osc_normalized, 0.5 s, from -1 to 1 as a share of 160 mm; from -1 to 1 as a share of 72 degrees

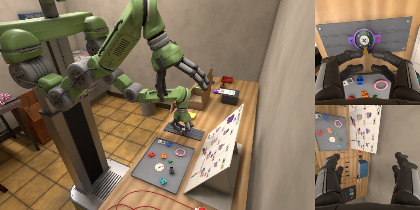R 694 -92 486, 41 11 -90, 90 8 42, 126, tips 18 -74 147, 18 74 147, -18 74 147, -18 -74 147. L 584 218 45, 0 6 -100, 99 -10 0, 18, tips 18 17 131, 18 -17 130, -18 -17 131, -18 17 131. Base. Camera 866 -565 748, -41 74 -53, 89 46 -5

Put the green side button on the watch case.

[0.000, -0.008, 0.000, 0.000, 0.000, 0.000, -1.00, 0.000, 0.000, 0.000, 0.000, 0.000, 0.000, 0.000, 0.000, 0.000, 0.000, 0.000, 0.000, 0.111, -0.809, 0.014, 0.161, -0.052, -0.290, 0.71, 0.000, 0.000, 0.000, 0.000, 0.000, 0.000, 0.000, 0.000, 0.000, 0.000, 0.000, 0.000, 0.000, 0.000, 0.000]
